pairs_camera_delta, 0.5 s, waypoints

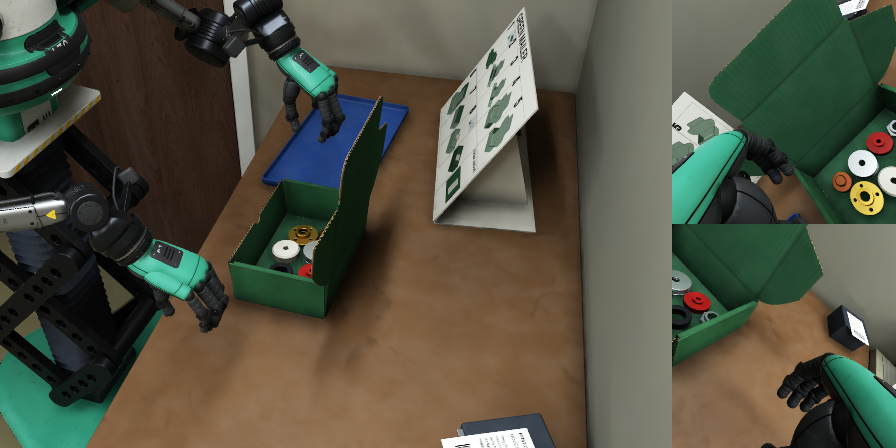R -210 123 1041, -1 77 64, 100 5 -5, 46, tips 15 16 125, 21 78 125, 4 75 125, -12 78 121, -27 77 110. L -44 -164 1250, -1 77 64, -88 -31 36, 41, tips 15 -18 125, 23 -74 125, 6 -74 126, -10 -41 66, -21 -39 60. Base. Camera 1656, 0 -77 -64

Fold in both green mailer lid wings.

R: position x=+40 y=-66 z=-17 rotation rx=+0.1 ry=+1.6 rz=+1.3 grip=-13 thumb thumb_x=+1 thumb_y=+10 thumb_z=-1 index index_x=+0 index_y=-8 index_z=+0 middle middle_x=+0 middle_y=-4 middle_z=-1 ring ring_x=-1 ring_y=-5 ring_z=+0 little little_x=+0 little_y=-2 little_z=+0 | L: position x=+115 y=-33 z=-36 rotation rx=-2.6 ry=-10.7 rz=-0.3 grip=-14 thumb thumb_x=+1 thumb_y=-7 thumb_z=-1 index index_x=+0 index_y=+4 index_z=+0 middle middle_x=+0 middle_y=+4 middle_z=-1 ring ring_x=+0 ring_y=+0 ring_z=-1 little little_x=+0 little_y=+0 little_z=-1
